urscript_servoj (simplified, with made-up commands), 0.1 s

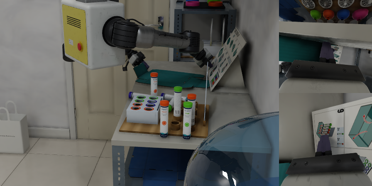R joints 78 -1 -104 49 40 -45 9, 753 40 920, 76 8 -65, 63 -37 69, 0. L joints 6 52 -19 112 81 -51 141, 463 274 887, 41 -67 -62, 85 53 0, 0. Torso joints 359. Base. Camera -743 -1607 1528, 49 80 -34, 85 -53 0
right: servoj([1.3672, -0.0152, -1.8164, 0.8531, 0.6950, -0.7778, 0.1574])
right: rq_move(255)
left: servoj([0.1052, 0.9078, -0.3248, 1.9605, 1.4104, -0.8941, 2.4635])
left: rq_move(255)
set_torso([0.359])
set_base([0.000, 0.000, 0.0000])

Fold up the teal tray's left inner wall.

right: servoj([1.3619, -0.0131, -1.8194, 0.8207, 0.6969, -0.7577, 0.1407])
right: rq_move(241)
left: servoj([0.1072, 0.9027, -0.3305, 1.9653, 1.4044, -0.8958, 2.4673])
set_base([0.000, 0.000, 0.0004])
